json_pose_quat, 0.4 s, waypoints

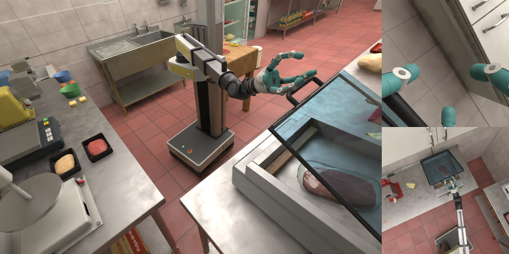R 379 867 455, 5 83 55, 85 -33 42, 64, tips 0 -41 146, 35 20 147, -31 23 146. Camera 918 1008 704, -47 -59 -66, -71 70 -11
{"arm": {"position": [0.379, 0.867, 0.455], "rotation": [0.418, -0.247, -0.403, -0.776], "gripper": 0.064, "thumb": [0.000, -0.041, 0.146], "index": [0.035, 0.020, 0.147], "middle": [-0.031, 0.023, 0.146]}}

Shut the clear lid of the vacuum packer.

{"arm": {"position": [0.379, 0.862, 0.398], "rotation": [0.388, -0.308, -0.494, -0.714], "gripper": 0.068, "thumb": [0.000, -0.042, 0.146], "index": [0.036, 0.020, 0.147], "middle": [-0.039, 0.020, 0.147]}}
